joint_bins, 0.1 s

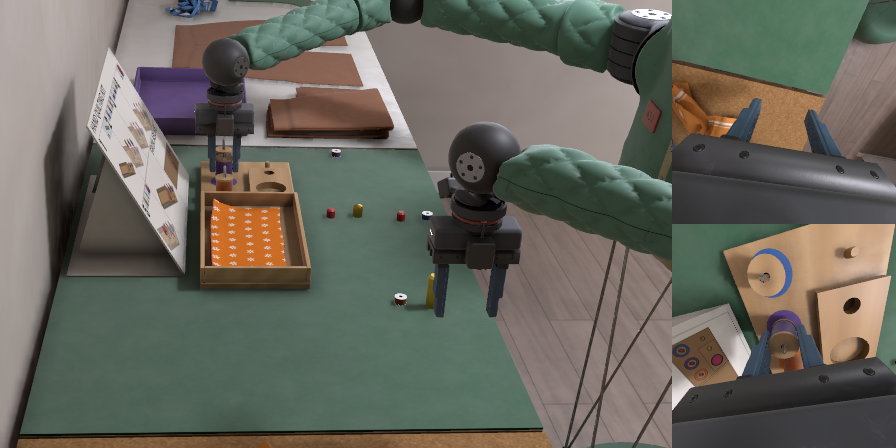R joints 90 53 -96 89 90 -83 -47, 856 -386 49, 0 0 -100, -99 12 0, 33. L joints 100 73 -93 118 -85 94 -52, 650 429 182, 0 0 -100, -99 11 0, 59. Torso joints 573. Camera 1134 1622 891, -22 -88 -43, -97 22 6

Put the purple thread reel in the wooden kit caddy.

127 128 128 128 128 129 128 0 128 128 128 128 128 128 128 137 128
